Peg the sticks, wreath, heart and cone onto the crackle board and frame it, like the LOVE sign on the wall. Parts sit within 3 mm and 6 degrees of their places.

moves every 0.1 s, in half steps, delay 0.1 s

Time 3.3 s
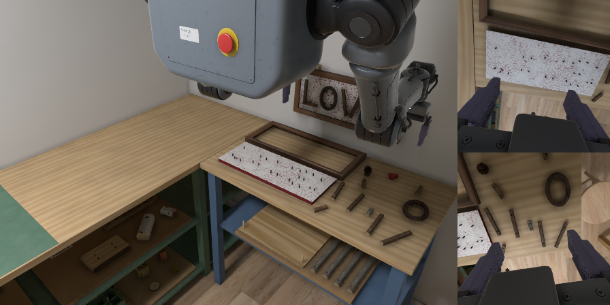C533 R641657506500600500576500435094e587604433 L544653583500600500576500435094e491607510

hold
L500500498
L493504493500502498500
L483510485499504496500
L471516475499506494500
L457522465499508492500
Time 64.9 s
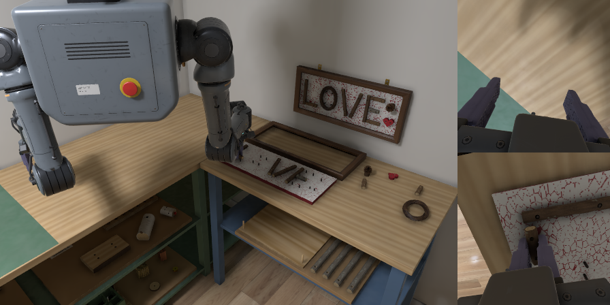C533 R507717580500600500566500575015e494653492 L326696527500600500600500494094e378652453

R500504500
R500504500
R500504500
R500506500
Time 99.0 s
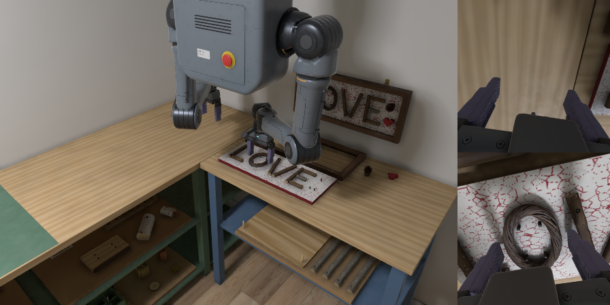C533 R532716576500600500575500433094e556654489 L477696635500600500566500425094e461652546

R578468484498526500492
R596486481500532500500
R600498480500536500488
R600500478500538500500
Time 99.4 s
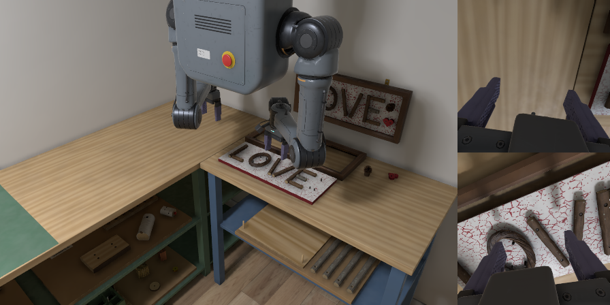C533 R553711572499600500556500417082e559654481 L477696635500600500566500425094e461652546

R594500481500536498496
R592502482500536498500
R589500484500538500496
R582500483500538500500
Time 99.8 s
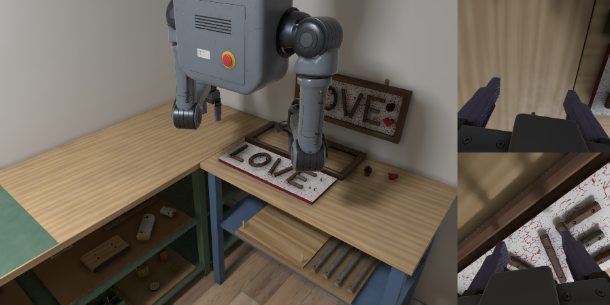C533 R573711567499600500530500405074e558654479 L477696635500600500566500425094e461652546

R580500484500538498497
R583500485500536498500
R581498486500536500496
R579500486500538500500
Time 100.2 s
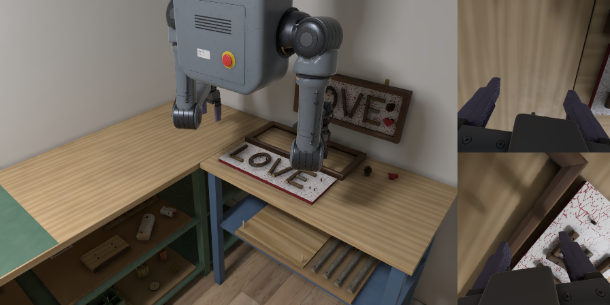C533 R589711564500600500505500400067e558654479 L477696635500600500566500425094e461652546

R578500484500538498500
R578500484500536498500
R580500484500536500500
R580500484500538500500
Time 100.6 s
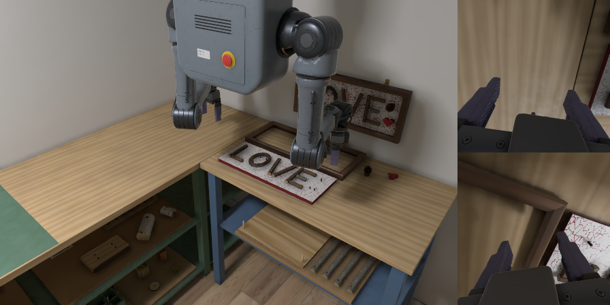C533 R606711560500600500477500403067e559654483 L477696635500600500566500425094e461652546

R580500484500536498500
R580500484500536498500
R583498485500538500500
R587498485500538500500
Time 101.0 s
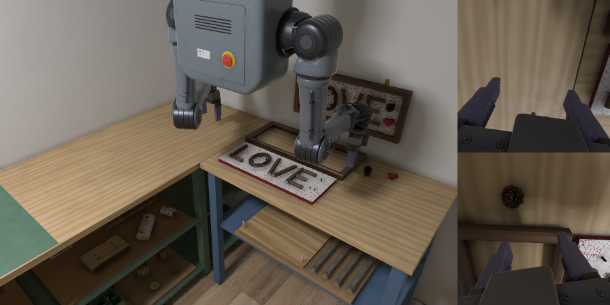C533 R624711556500600500450500413067e564654490 L477696635500600500566500425094e461652546

R588500482500536500500
R592500480498536498500
R596500481498536498500
R602498480500536500500
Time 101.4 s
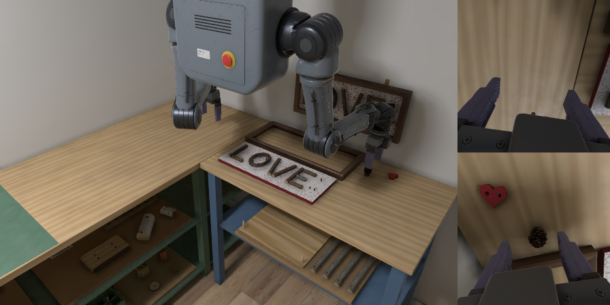C533 R644711552500600500428500431067e573652498 L477696635500600500566500425094e461652546

R594510481500534500500
R578528484500530498500
R549544489500522498500
R520550496500514498500e513490518
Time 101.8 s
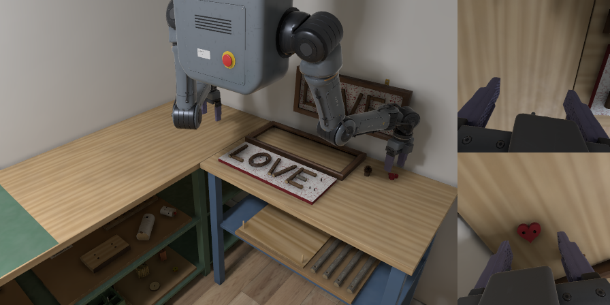C533 R663715548500600500413500451067e585646507 L477696635500600500566500425094e461652546

R504540499500508498500
hold
R500504500
hold
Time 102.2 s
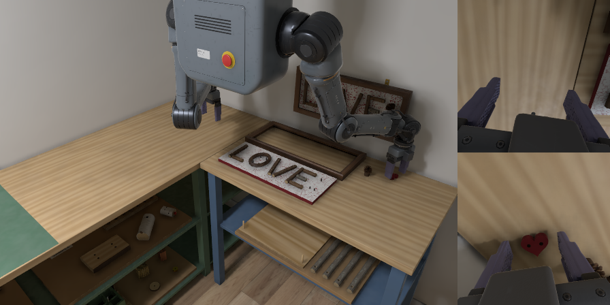C533 R665721548500600500411500455067e587645510 L477696635500600500566500425094e461652546

hold
hold
R498506502
R496512503500500500483
R496516503
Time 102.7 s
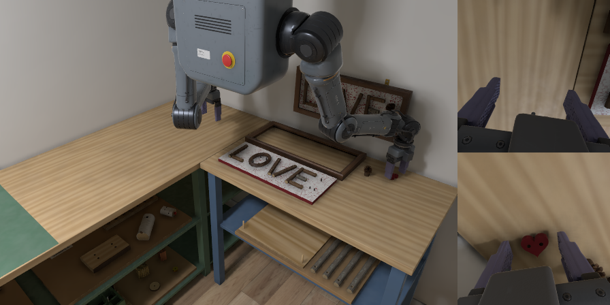C533 R664722548500600500411500455067e587645510 L477696635500600500566500425094e461652546

R498514502
R500508502
hold
hold
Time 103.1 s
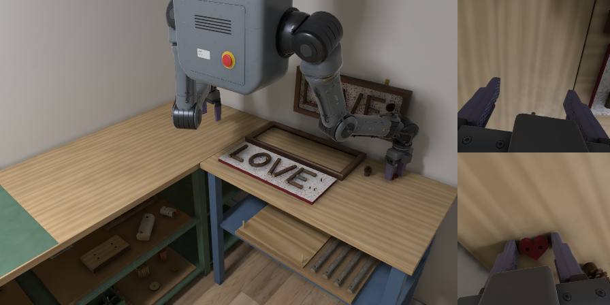C533 R664725549500600500411500455050e588644511 L477696635500600500566500425094e461652546

R500500500500500500460
R500500500500500500460
R500500500500500500490
R500500500500500500490
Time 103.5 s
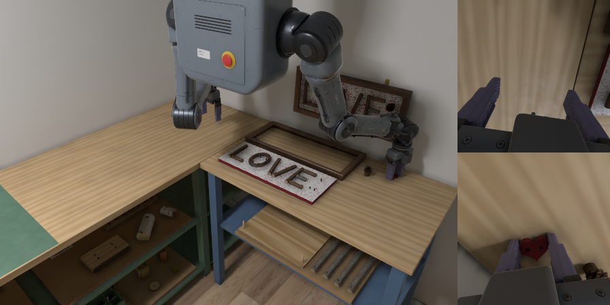C533 R664725549500600500411500455040e588644511 L477696635500600500566500425094e461652546

R500500500500500500490
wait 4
R500476500
R498452498500498500500
R483440495500488500500
R466442490500478502500
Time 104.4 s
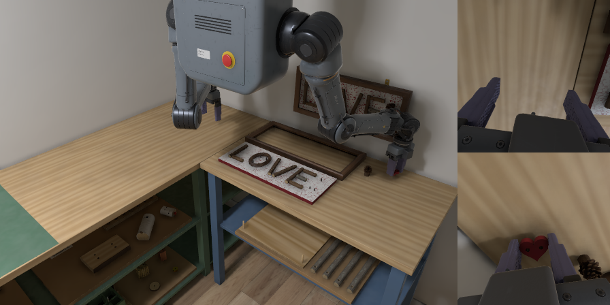C533 R663718549501600500411500454040e586645510 L477696635500600500566500425094e461652546

R447460485500470502500
R438480483500466500500
R434496481500464500500
R438500483498464502500
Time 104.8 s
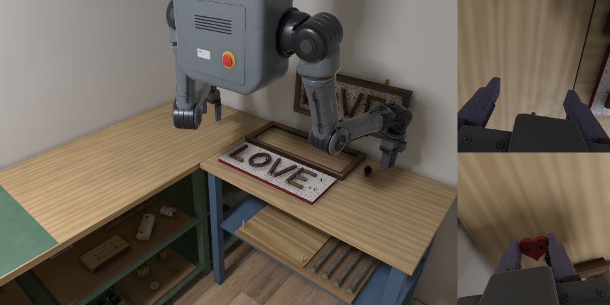C533 R652710545501600500425501434040e578650499 L477696635500600500566500425094e461652546

R443500486498464502500
R447500485500464500500
R447502485500464500500
R449502487500464500500
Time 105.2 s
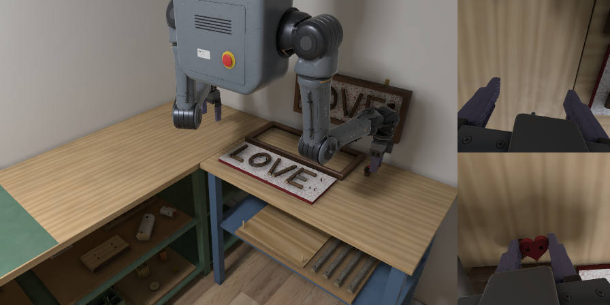C533 R638710542500600500449500414040e566654489 L477696635500600500566500425094e461652546

R451500486500464502500
R451500486500464502500
R451502486500464500500
R451502486500464500500
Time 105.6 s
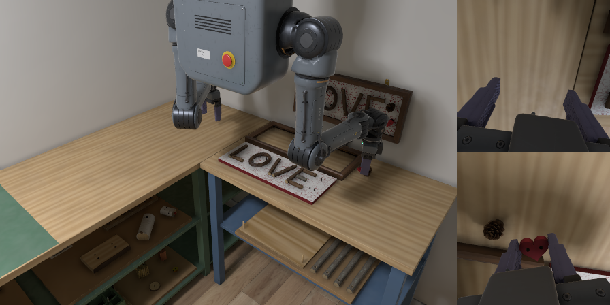C533 R628710539500600500471500404040e559654484 L477696635500600500566500425094e461652546

R451500486500466500500
R453500488500466500500
R451500488500464500500
R451500488500464502500
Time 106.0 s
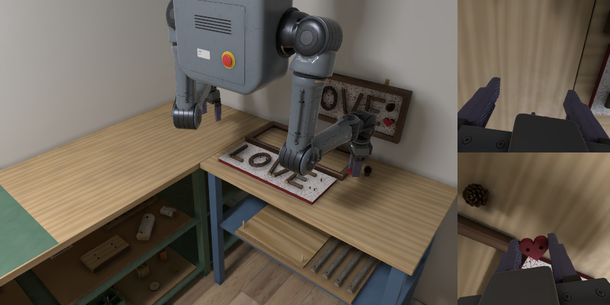C533 R617710536500600500498500400040e551653477 L477696635500600500566500425094e461652546

R451500486500464502500
R451500486500464500500
R449500485500464500500
R449500485500464500500
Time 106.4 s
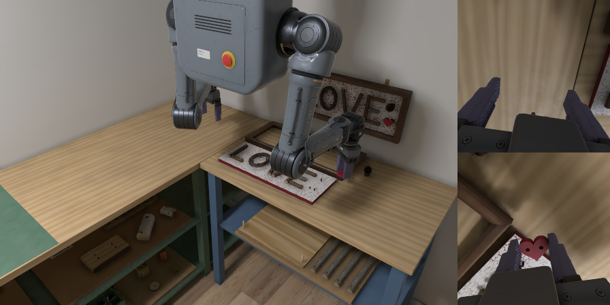C533 R606710534500600500526500403040e544651470 L477696635500600500566500425094e461652546

R447500487500464500500
R447500485500466500500
R442500484500466500500
R440502484500464500500
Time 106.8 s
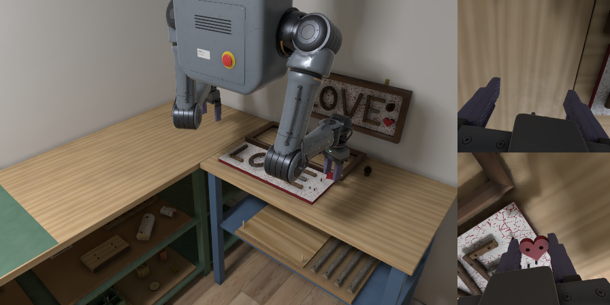C533 R594710530500600500551500414040e539648461 L477696635500600500566500425094e461652546

R436504483500464502500
R436508483500466502500
R451522486500474500500
R472532491500484500500
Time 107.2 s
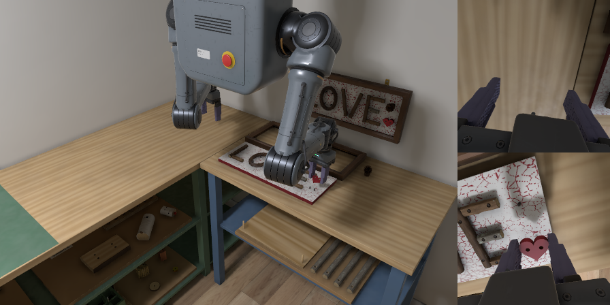C533 R580712527500600500572500430040e537643450 L477696635500600500566500425094e461652546

R487526498500492502500
R494516501
R500508502
R502504500
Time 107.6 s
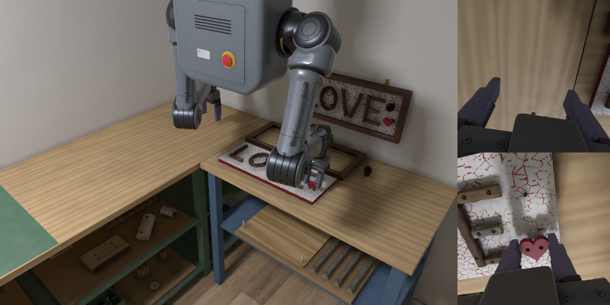C533 R578717526499600500575500434040e538643447 L477696635500600500566500425094e461652546

hold
R500502500
hold
hold
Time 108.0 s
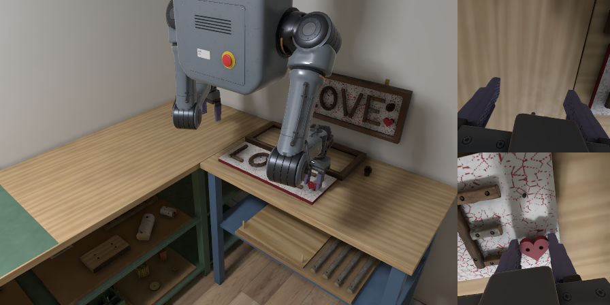C533 R578717526499600500575500434040e538643447 L477696635500600500566500425094e461652546

hold
R500502500500498498500
R500504500
R502504498500498500500
hold
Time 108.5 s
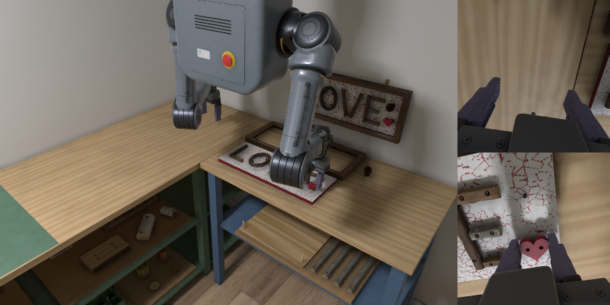C533 R578718526500600500576500435040e540643446 L477696635500600500566500425094e461652546

R498504500
R500504500
R500504500
R500506500
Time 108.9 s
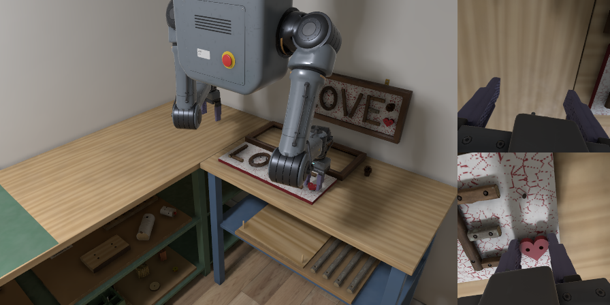C533 R578719526500600500576500435040e539643447 L477696635500600500566500425094e461652546

R500508500
R500508500
R500508500
R500508500
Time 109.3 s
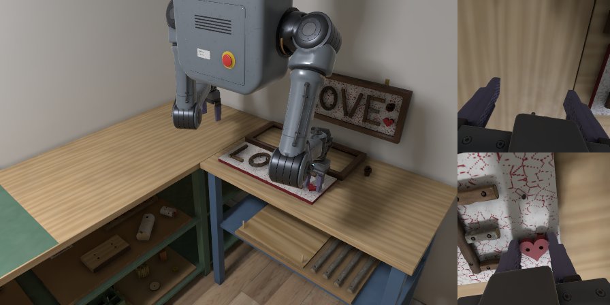C533 R578720526500600500576500435040e540643447 L477696635500600500566500425094e461652546

hold
hold
R500502500500500500510
R500502500500500500509
hold
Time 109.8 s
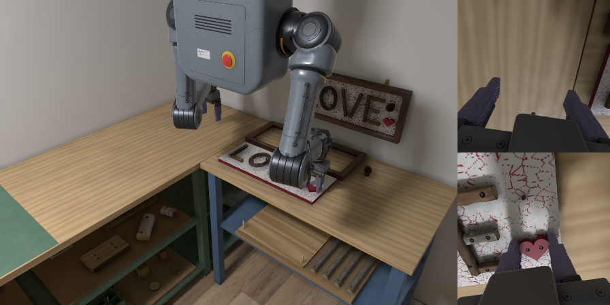C533 R578721526500600500576500435040e540643447 L477696635500600500566500425094e461652546

hold
R500498500
R502478502
R509458503500500500503
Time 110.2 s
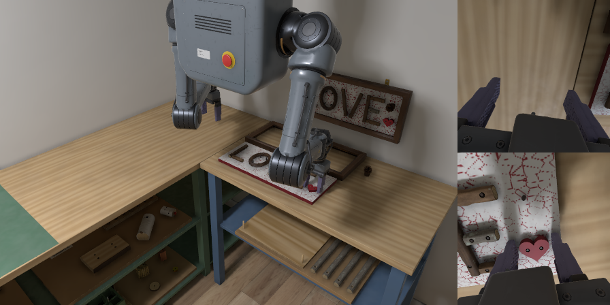C533 R578721526500600500576500435049e540643447 L477696635500600500566500425094e461652546

R529454513
R551460523500500500507
R571476534
R584494540500502500504
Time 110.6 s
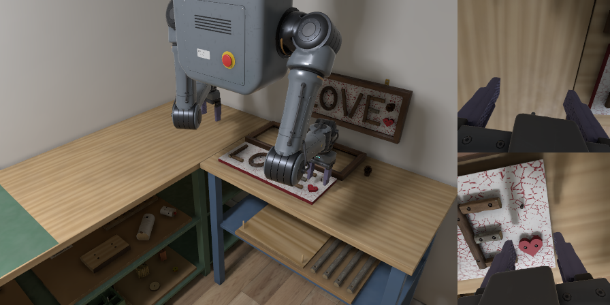C533 R584712529500600500576500435056e537645452 L477696635500600500566500425094e461652546

R593500542
R593500542
R593502540
R590502539
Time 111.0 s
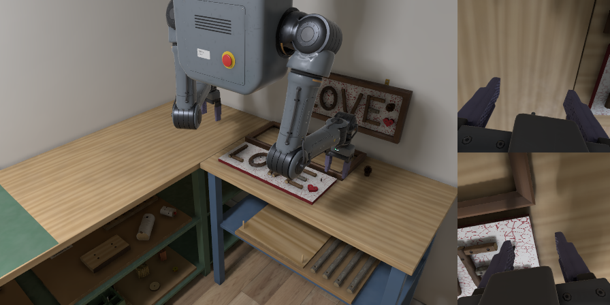C533 R604711538500600500575501434060e543651471 L477696635500600500566500425094e461652546

R590502539
R588502539
R582500536500502498500
R571500532
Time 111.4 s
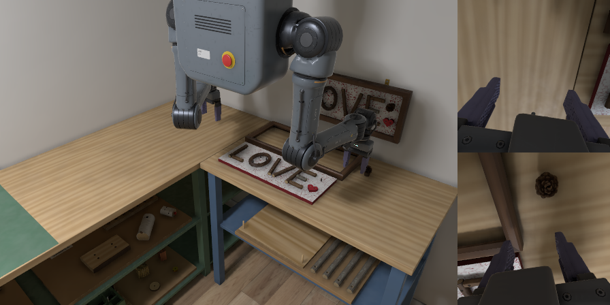C533 R626712547500600500575500434060e560654488 L477696635500600500566500425094e461652546

R557502524
R544500519
R522500510
R507500503
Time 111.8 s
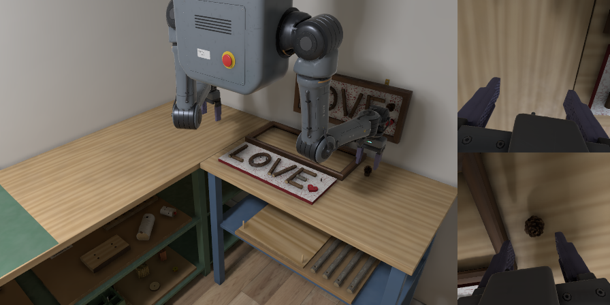C533 R637712552500600500575500434060e568653494 L477696635500600500566500425094e461652546

hold
hold
R502512502
R505524503
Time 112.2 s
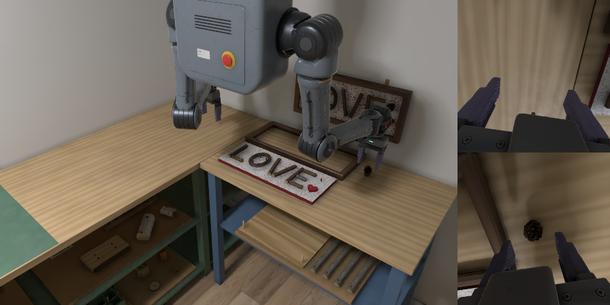C533 R638712552500600500575500434060e568653494 L477696635500600500566500425094e461652546

R505530505
R505532505500500500494
R503530504
R500526502
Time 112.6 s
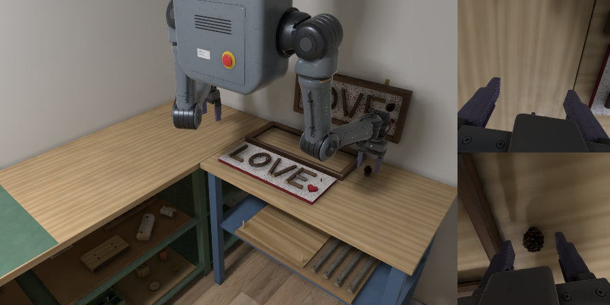C533 R639718553500600500575500434060e570652495 L477696635500600500566500425094e461652546

R500514500
hold
R500500500500500500494
hold
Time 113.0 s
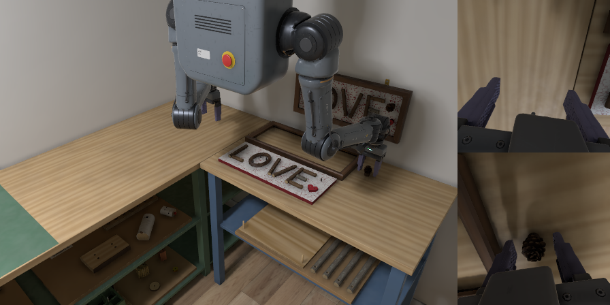C533 R639722553500600500575500434054e571652495 L477696635500600500566500425094e461652546

R500500500500500500494
hold
R500500500500500500494
hold
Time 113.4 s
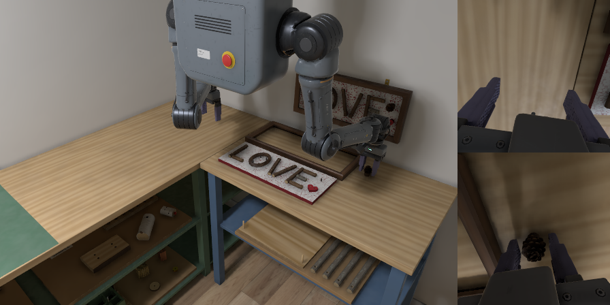C533 R639722553500600500575500434042e571652495 L477696635500600500566500425094e461652546

R500500500500500500494
hold
R500500500500500500494
hold
